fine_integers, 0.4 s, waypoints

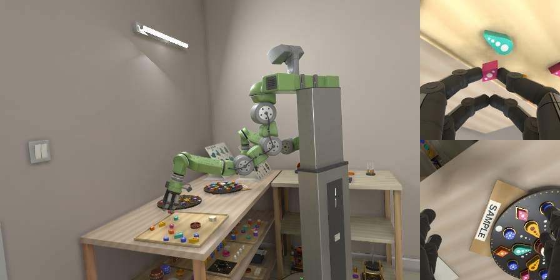R 495 -55 118, 0 0 -100, 0 100 0, 126, tips 18 -74 147, 18 74 147, -18 74 147, -18 -74 147. L 339 648 61, 12 36 -92, -95 30 0, 13, tips 18 14 146, 18 -16 146, -18 -7 143, -18 7 143. Base. Camera -940 1307 497, 80 -60 -7, -60 -80 -7
49474,-5525,11843,-2,-31399,23,12610,1842,-7382,14668,1842,7364,14674,-1842,7364,14674,-1842,-7364,14674,33858,64751,6068,-16571,22671,3284,1330,1846,1374,14630,1842,-1556,14625,-1842,-692,14320,-1842,651,14330,0,0,0

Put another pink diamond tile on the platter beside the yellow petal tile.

49464,-5580,11909,-7,-31411,-4,12610,1842,-7381,14668,1842,7362,14674,-1842,7362,14674,-1842,-7362,14674,39442,55541,7068,-14426,23932,2785,0,1846,1010,14461,1842,-1061,14429,-1842,-1150,14469,-1842,1110,14482,53,8,-8
